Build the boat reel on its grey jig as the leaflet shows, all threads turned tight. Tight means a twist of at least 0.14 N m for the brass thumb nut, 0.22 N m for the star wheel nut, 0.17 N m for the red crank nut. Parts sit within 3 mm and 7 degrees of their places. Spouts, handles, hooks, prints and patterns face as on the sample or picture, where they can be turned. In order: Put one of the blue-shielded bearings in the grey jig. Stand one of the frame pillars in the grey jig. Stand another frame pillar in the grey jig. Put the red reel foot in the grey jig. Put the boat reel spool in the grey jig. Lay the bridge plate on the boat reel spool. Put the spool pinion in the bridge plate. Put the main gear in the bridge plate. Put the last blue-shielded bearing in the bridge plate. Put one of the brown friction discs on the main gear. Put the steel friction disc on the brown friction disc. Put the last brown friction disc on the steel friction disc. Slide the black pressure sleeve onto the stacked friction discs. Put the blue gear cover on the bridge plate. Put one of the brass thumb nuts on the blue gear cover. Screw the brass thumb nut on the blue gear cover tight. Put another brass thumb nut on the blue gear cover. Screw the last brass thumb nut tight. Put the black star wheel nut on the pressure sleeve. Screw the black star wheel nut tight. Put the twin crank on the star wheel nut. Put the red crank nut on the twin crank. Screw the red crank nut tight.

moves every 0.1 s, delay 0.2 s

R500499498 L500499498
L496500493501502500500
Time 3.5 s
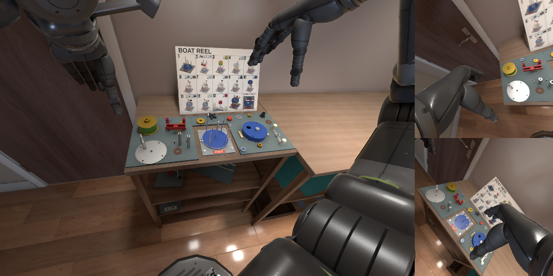C546 R538530332500600500444500583096t515488623i521606624m504606625r487607622l472604602e607537305 L450549321500600500556500417096t515512623i521394624m504394625r487393622l472396602e407519247 E465538

L489502485503505500500
L479505475505509500500
L471508465507513500500
L467510458507515500500
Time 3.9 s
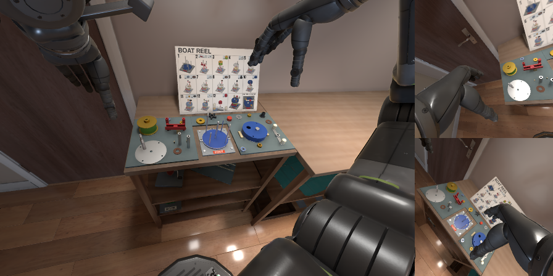C546 R538531332500600500444500583096t515488623i521606624m504606625r487607622l472604602e607537305 L446550317500600503551503414096t515512623i521394624m504394625r487393622l472396602e400522242 E465538

L464511455508517500500e452524440
L464511455508517500500e456529434
L463511454509518500500e462532426
L463511453509518500500
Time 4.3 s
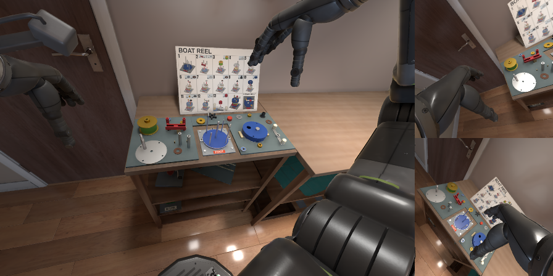C546 R538530332500600500444500583096t515488623i521606624m504606625r487607622l472604602e607537305 L433554301502599514532513406096t515512623i521394624m504394625r487393622l472396602e382531221 E465538

L462512454508517500500
L462511454508517500500
L462512454508517500500
L462511454508517500500
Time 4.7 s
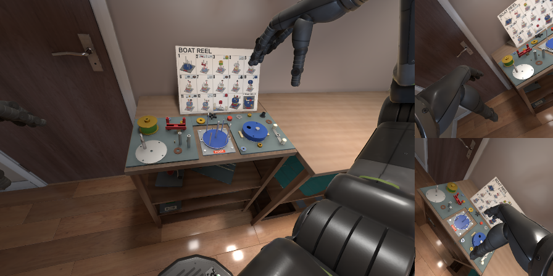C546 R538530332500600500444500583096t515488623i521606624m504606625r487607622l472604602e607537305 L419559284506597524509524403096t515512623i521394624m504394625r487393622l472396602e373545190 E465538

L462512454508517501500
L462512455509518501500
R500499500 L462512455509518500500
L461511456508517500500
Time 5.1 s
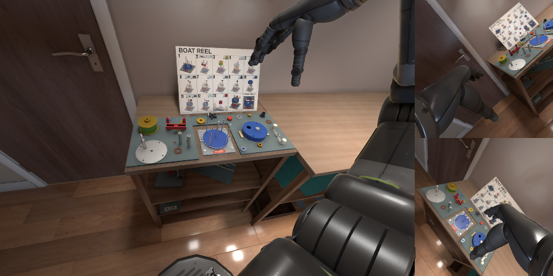C546 R538530332500600500444500583096t515488623i521606624m504606625r487607622l472604602e607537306 L405564267512594533486535407096t515512623i521394624m504394625r487393622l472396602e379552157 E465538

L461512455508517500500
L464511458508517501500
L468510463508516501500
L476508471507513501500
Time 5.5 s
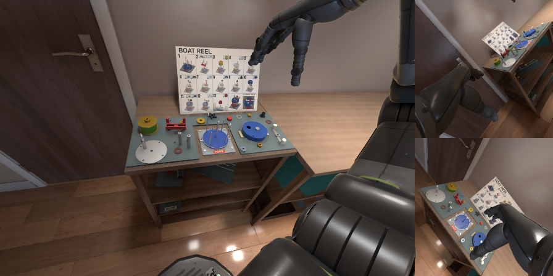C545 R538530332500600500444500583096t515488623i521606624m504606625r487607622l472604602e607537306 L390568251520589540467545417096t515512623i521394624m504394625r487393622l472396602e390551140 E465538

L483506479504510500500
L491503488502506500500
L496501496
hold
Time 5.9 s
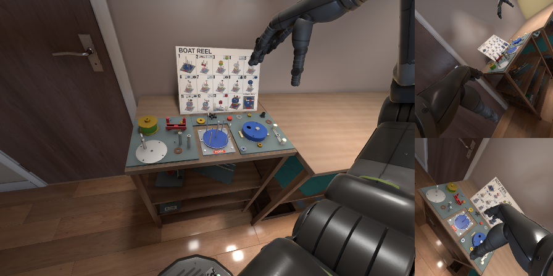C545 R538530332500600500444500583096t515488623i521606624m504606625r487607622l472604602e607537306 L383570242526586543456550426096t515512623i521394624m504394625r487393622l472396602e392551137 E465538

hold
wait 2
B502499495
B508497483
B516493466
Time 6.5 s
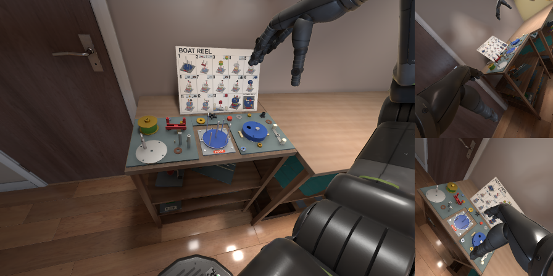C545 R538530332500600500444500583096t515488623i521606624m504606625r487607622l472604602e607537306 L383571242526586543456550426096t515512623i521394624m504394625r487393622l472396602e392551138 E465538

B524489449
B530486438
B534485430
B535484427
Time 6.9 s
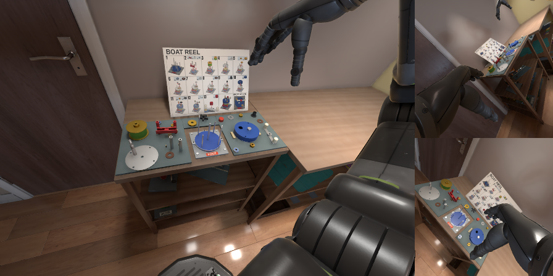C545 R538530333500600500444500583096t515488623i521606624m504606625r487607622l472604602e607537306 L383571242526586543456550426096t515512623i521394624m504394625r487393622l472396602e392551138 E465538

B533484428
B530486436
B524489448
B518492463
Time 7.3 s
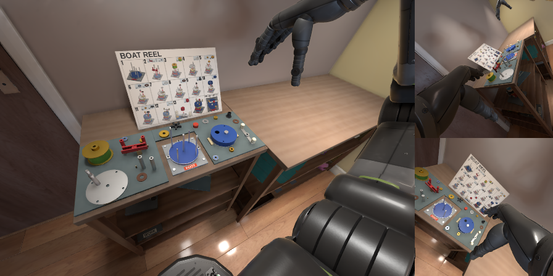C546 R538530332500600500444500583096t515488623i521606624m504606625r487607622l472604602e608537305 L383571242526587543456550426096t515512623i521394624m504394625r487393622l472396602e392551137 E465538

B509495480
hold
hold
hold
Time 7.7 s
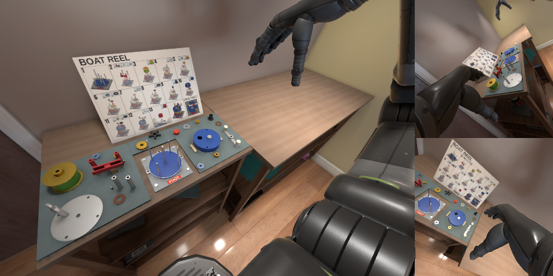C546 R538530332500600500444500583096t515488623i521606624m504606625r487607622l472604602e608537304 L383571241526587543456550426096t515512623i521394624m504394625r487393622l472396602e392551136 E465538

hold
hold
hold
hold
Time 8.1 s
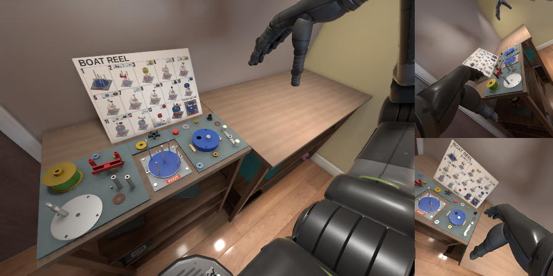C545 R538530332500600500444500583096t515488623i521606624m504606625r487607622l472604602e607537306 L383571242526586543456550426096t515512623i521394624m504394625r487393622l472396602e392551138 E465538

hold
E503500
E521502
E549505
E575507
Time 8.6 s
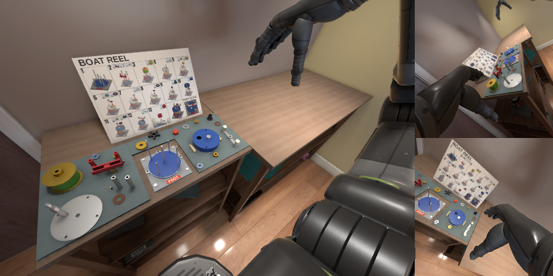C546 R539530332500600500444500583096t515488623i521606624m504606625r487607622l472604602e608537305 L383571242526586543455550426096t515512623i521394624m504394625r487393622l472396602e391551138 E465538

E583508
E567506
hold
hold
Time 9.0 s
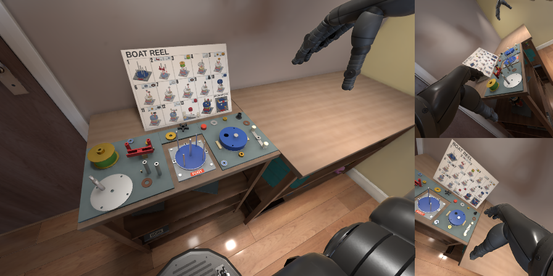C548 R566529317500600500469500595096t515488623i521606624m504606625r487607622l472604602e625536273 L392569273537586534437550441096t515512623i521394624m504394625r487393622l472396602e372550171 E481539

hold
hold
hold
hold
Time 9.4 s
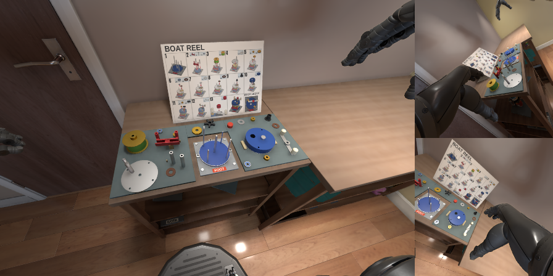C549 R575529310500600500478500598096t515488623i521606624m504606625r487607622l472604602e629535260 L397569284540586531431550447096t515512623i521394624m504394625r487393622l472396602e367549183 E487540

hold
Rm500498500
Ri498500500m500481499r500489501l500498501
Ri496500500m500456485r500458494l502476507
Ri495500500m502445462r502437467l506446496
Rm502460457r503450448l507440468
Ri498500500m502483470l505463455
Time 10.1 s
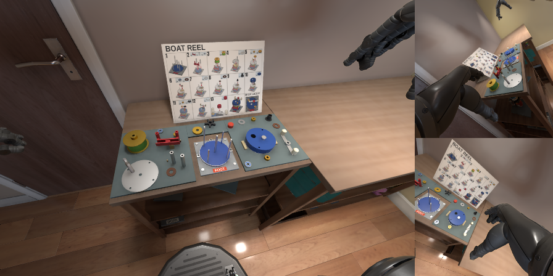C549 R575529310500600500478500598080t515488623i517606624m504560608r488561613l474576609e629535260 L397569284540586531431550447096t515512623i521394624m504394625r487393622l472396602e367549183 E487540

Rl501489465
Rm500499494l500500486
Rm500500495r500501495l500501494
hold
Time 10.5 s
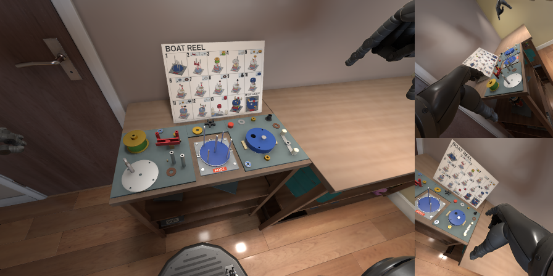C549 R575529310500600500478500598071t515488623i515605624m506543578r490539571l478538563e629535260 L397569284540586531431550447096t515512623i521394624m504394625r487393622l472396602e367549183 E487540

R498501500500500501500r500500498
R496502499499499503500r500500499
R492503499498498506500
R489504498497497509500
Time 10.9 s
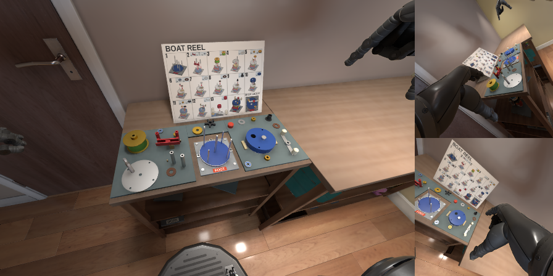C549 R574529310499600500478500598072t515488623i515606624m506543574r490540567l479539560e629536260 L397569284540586531431550447096t515512623i521394624m504394625r487393622l472396602e367549183 E487540

R486506496496496512500
R483506494495496514500
R480505492494496517500
R477504490492496520500
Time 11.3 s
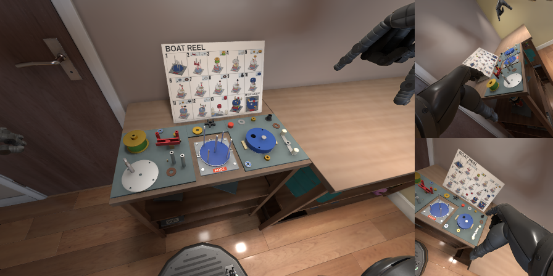C549 R568531308485599494473501596072t515488623i515606624m506543574r490540566l479539560e630539259 L397569284540586531431550447096t515512623i521394624m504394625r487393622l472396602e367549183 E487540

R475503487490496523500
R474499485489496525500
R474495483487497527500
R475490481484498530500
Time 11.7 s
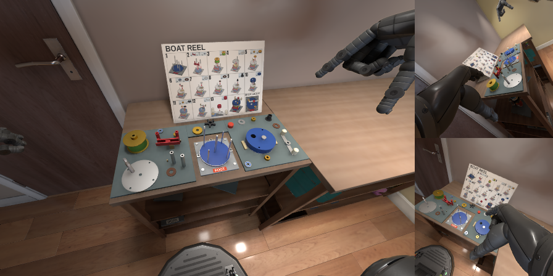C549 R556532302454587480467505594072t515488623i515606624m506543574r490540566l479539560e632544257 L397569284540586531431550447096t515512623i521394624m504394625r487393622l472396602e367549183 E487540

R477484479481499533500
R481477479479499535500
R486471480477500536500e505518480 Le501500500
R491466483474501538500e505517476
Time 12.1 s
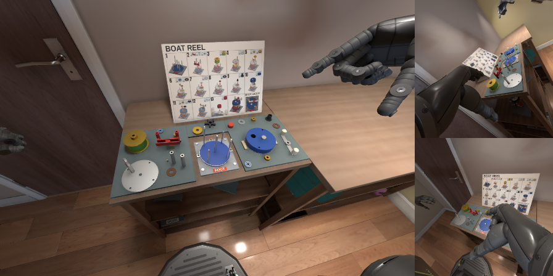C549 R547525295427557463462511592072t515488623i515606624m506543574r490540566l479539560e633551252 L397569284540586531431550447096t515512623i521394624m504394625r487393622l472396602e367549183 E487540

R498461487470503539500e505515473
R506457493467503540500e504513472
R515455500464504541500e503511470
R524455507462505542500e502509466
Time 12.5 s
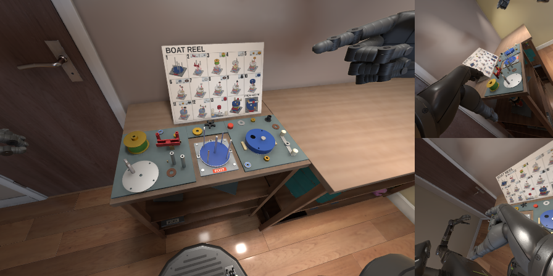C549 R545509289411499455456524587072t515488623i515606624m506543574r490540566l479539560e635558243 L397570284540586531431550447096t515512623i521394624m504394625r487393622l472396602e367550184 E487540

R532459514460505541500e500506465 Le500501501
R536463521460504541500e500500468 Le500500501
R533471529463502538500e499494477
R525478536466500535500e500490492
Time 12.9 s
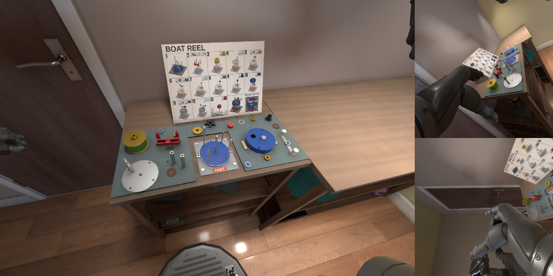C549 R556490294428434479443538573072t515488623i515606624m506543574r490540566l479539560e635560230 L397569284540586531431550447096t515512623i521394624m504394625r487393622l472396602e367550184 E487540

R518484543469499531500e501487505
R517488549468500530500e501488514
R519494555466503529500e501491519
R519503556464504528500e500492522 Le501496500
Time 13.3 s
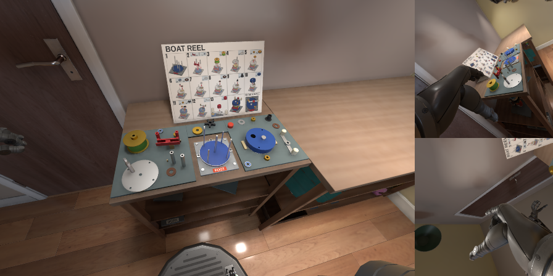C549 R568482314468407520425538554072t515488623i515606624m506543574r490540566l479539560e635555230 L397569284540586531431550447096t515512623i521394624m504394625r487393622l472396602e367550184 E487540

R515516557461504526500e499491523
R507530554458502522500e499493523
R498542548456500518500e498494525
R488553538454497514500e497495525
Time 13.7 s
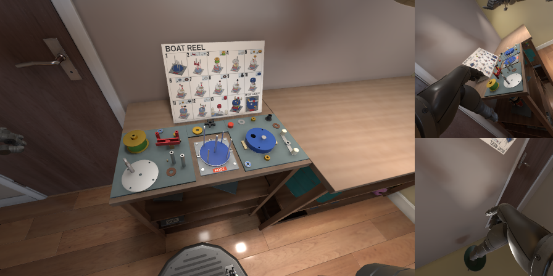C549 R574489337499425566415535538072t515488623i515606624m506543574r490540566l479539560e635552239 L397569284540587531431550447096t515512623i521394624m504394625r487393622l472396602e367549183 E487540

R480561528452494512500
R473568517449492512500
R470566509448494516500
R474555504453499520500
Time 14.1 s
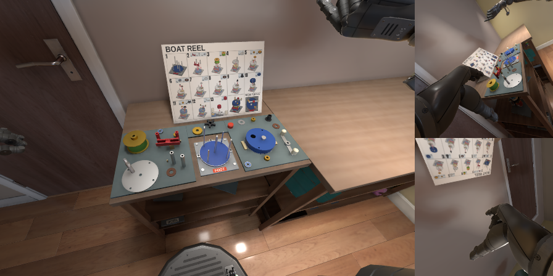C549 R566516348501480598407535508072t515488623i515606624m506543574r490540566l479539560e634550248 L397569284540586531431550447096t515512623i521394624m504394625r487393622l472396602e367549184 E487540

R481543502459505521500
R486536501463509520500
R487532499466511519500
R488529497468512518500e490504523
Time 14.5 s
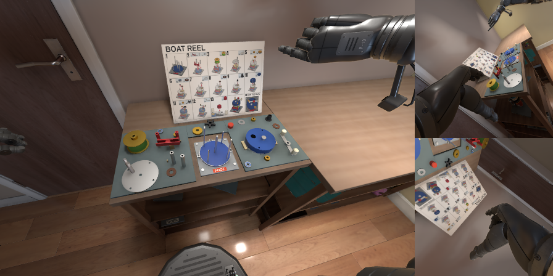C549 R559533348504529596401513500072t515488623i515606624m506543574r490540566l479539560e632550259 L397569284540587531431550447096t515512623i521394624m504394625r487393622l472396602e367549183 E487540

R488527495469513517500e490506523
R488526494470514515500
R489523493472515514500
R490521492474516513500
